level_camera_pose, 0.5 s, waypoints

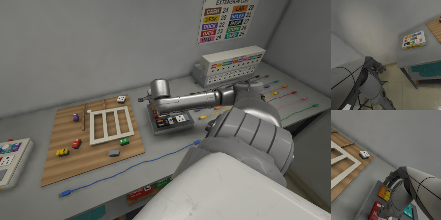R -66 553 565, 0 100 4, -27 -4 96, 66, tips 12 10 134, 26 92 135, 7 92 135, -11 44 67. L -622 332 -311, 0 100 0, 79 0 -61, 104, tips 9 10 133, 25 -112 135, 6 -113 135, -11 -113 131. Base. Head -52 46. Camera 642, 0 72 70, 100 0 0
R483638391500600504473496596066t500500500i500500500m500500500r500500500 L344583172500600500579500439104t500500500i500500500m500500500r500500500 B500500500 E500500

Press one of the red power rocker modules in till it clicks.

R482642395499600505473495596075t499495500i500505500m500505500r500499504 L345583172500600500579500439104 E501500
